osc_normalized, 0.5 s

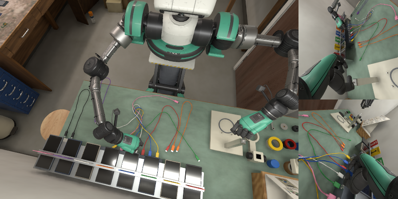R 576 -113 119, 11 0 -99, 0 100 0, 2, tips 18 34 106, 18 57 108, 7 45 63, -10 42 56, -22 42 51. L 442 360 231, 33 16 -93, -42 91 0, 14, tips 17 -27 106, 17 -67 108, 7 -44 74, -10 -40 66, -21 -39 60. Base. Camera 669 -9 909, -41 -9 -91, -20 98 0

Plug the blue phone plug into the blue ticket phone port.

[0.021, 0.007, -0.008, 0.007, 0.007, 0.007, 1.00, 0.000, 0.000, 0.000, 0.000, 0.000, 0.000, 0.000, 0.000, 0.000, 0.000, 0.000, 0.000, 0.000, 0.000, 0.000, 0.000, 0.000, 0.000, 0.000, 0.000, 0.000, 0.70, 0.000, 0.000, 0.000, 0.000, 0.000, 0.000, 0.000, 0.000, 0.000, 0.000, 0.000, 0.000, 0.000, 0.000, 0.000, 0.000, 0.000, 0.000]
